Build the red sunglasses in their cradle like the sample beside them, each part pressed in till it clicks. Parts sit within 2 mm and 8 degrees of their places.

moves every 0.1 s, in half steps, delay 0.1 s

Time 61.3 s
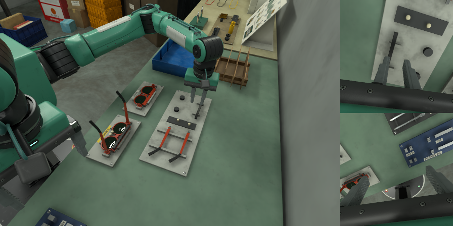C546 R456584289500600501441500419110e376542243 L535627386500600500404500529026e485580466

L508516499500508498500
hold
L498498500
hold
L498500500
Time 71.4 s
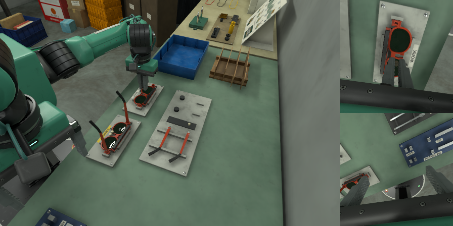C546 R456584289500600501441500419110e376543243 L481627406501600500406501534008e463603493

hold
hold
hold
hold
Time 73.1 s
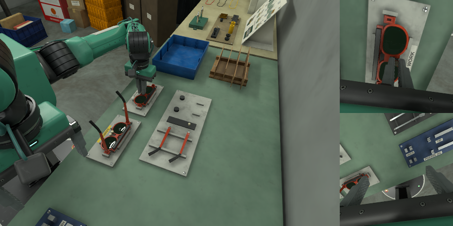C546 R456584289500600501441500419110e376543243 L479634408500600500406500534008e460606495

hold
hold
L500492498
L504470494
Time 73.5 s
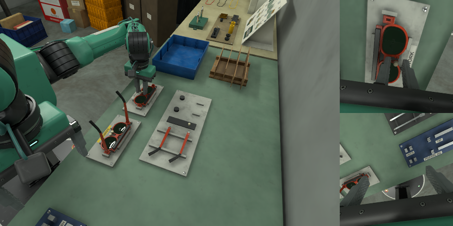C546 R456584289500600501441500419110e376543243 L479634408500600500406500534022e460606494

L513450487500500500504
L537458465
L565476441e554434454
L578492428e559426445
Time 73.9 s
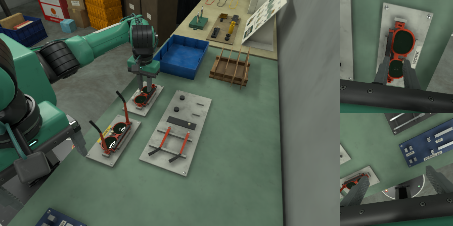C546 R456584289500600501441500419110e376543243 L485627403500600500406500535026e465600491

L580494428e555430438
L580498428e554440432
L582498428498498498500e550446430
L582498428e546450426
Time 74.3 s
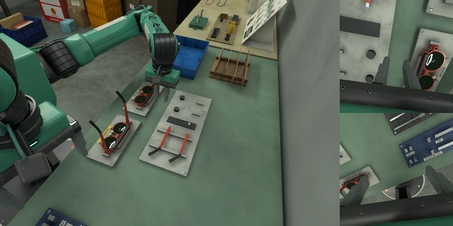C546 R456584289500600501441500419110e376542243 L502626387499600501406499534026e477586478

L580498428e545456421
L580496428e543462417
L576500432e539470419
L556514450
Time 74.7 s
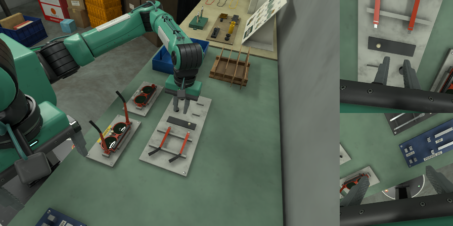C546 R456584289500600501441500419110e376542243 L520626372499600500406499534026e487576462

L531528470
L511522489
L502508498
hold
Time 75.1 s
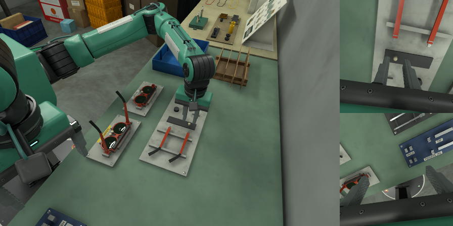C546 R456584289500600501441500419110e376542243 L526631367499600500406500534026e491575454

hold
L498512500
L498526500500500498496
L498530500
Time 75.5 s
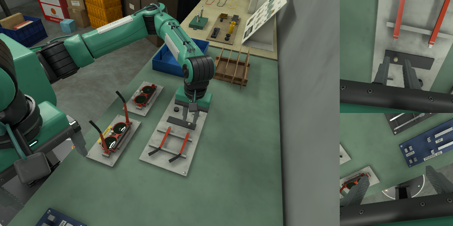C546 R456584289500600501441500419110e376542243 L526633367500600500406500534026e491576454

L498524500
L498512500
hold
hold
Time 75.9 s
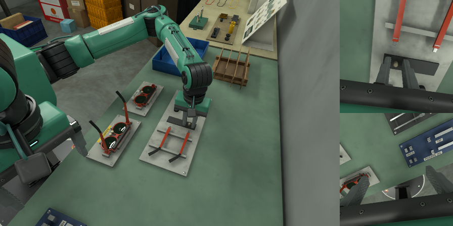C546 R456584289500600501441500419110e376542243 L526637367500600500406501534022e491578454

L498498500500500500478
hold
hold
hold
L498482500
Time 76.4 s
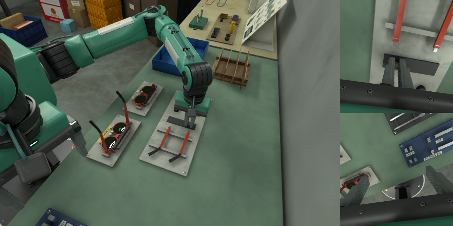C546 R456584289500600501441500419110e376542243 L526637367500600500406500534008e491578454

L498458500
L483444511e492480505
L458446529
L436462547
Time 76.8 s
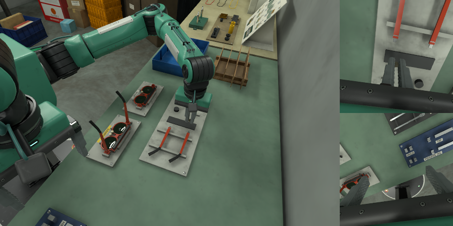C546 R456584289499600501441500419110e376542243 L525631368500600500406500534008e490576455

L425482556
L421496560
L419500562502500502500e465530561
L417500561e461532561
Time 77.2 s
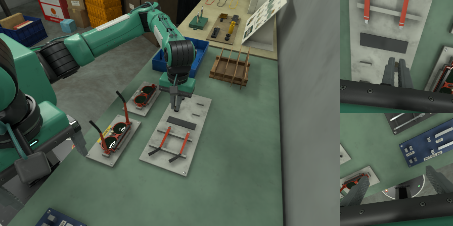C546 R456584289500600501441500419110e376542243 L511626379501600500406501534008e484580468

L417500561
L417500561
L417498561500502502500
L419500560
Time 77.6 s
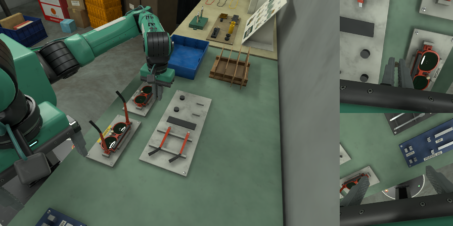C546 R456584289500600501441500419110e376542243 L494626392501600500406501534008e475588481

L423504558
L438512545
L464524525
L485524509
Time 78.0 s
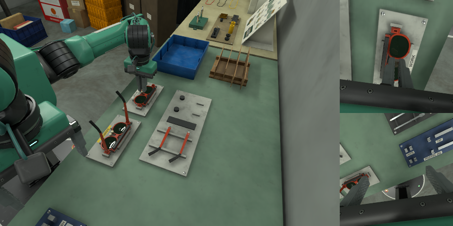C546 R456584289500600501441500419110e376542243 L480627403501600499406501534008e465600491

L496512502
hold
hold
L498504500
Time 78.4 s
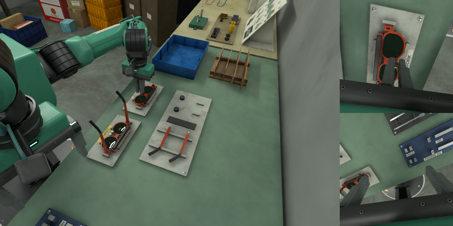C546 R456584289500600501441500419110e376543243 L478631404500600500406500535008e464602492

L500512502
L500514502
L498510500
L498508500
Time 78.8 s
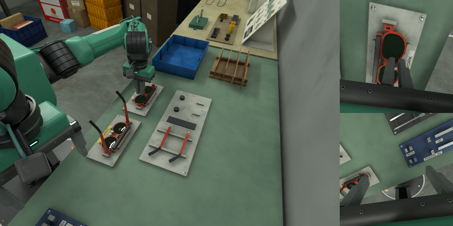C546 R456584289500600501441500419110e376542243 L478633405500600500406500534008e463603493

L498508500
L498510500
L498510500
L498510500
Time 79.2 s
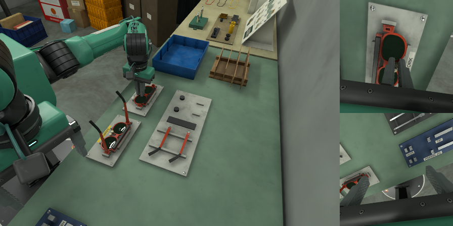C546 R456584289500600501441500419110e376542243 L478634404500600500406500534008e463604493

hold
hold
L498504502
L498498502500500500514
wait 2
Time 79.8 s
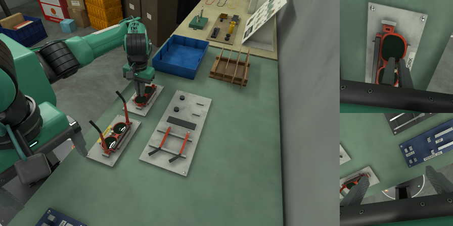C546 R456585289499600501441500419110e376543243 L478634404500600500406500534012e462604493

hold
L498492498
L502470494502500498500
L511450489506500498500
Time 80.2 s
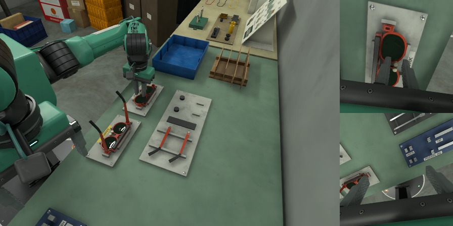C546 R456584289500600501441500419110e376542243 L478634405500600500406500534022e463604493

L538456471514500495500
L564476451525500492500e572404426
L579490440529500488500e576398408
L581492438529500486500e569406397
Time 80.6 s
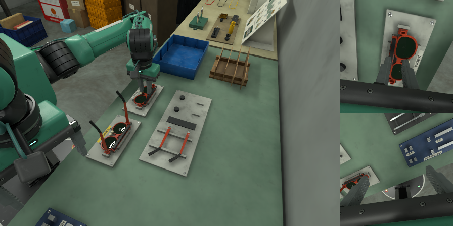C546 R456584289500600501441500419110e376542243 L486627399503599510406499535022e473591483

L577496438531500488500e563416387
L571496436531498486500
L556494430533498485500
L538494429533500485504
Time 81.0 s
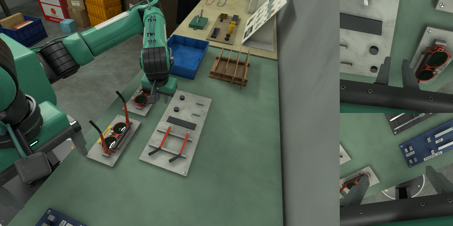C546 R456584289500600501441500419110e376542243 L503626386511594532406499534022e486573461

L518494427533500487500e529444362
L502492430533500487500e512432356
L492490429535500487500e504442354
L488490429533500487500e494452351
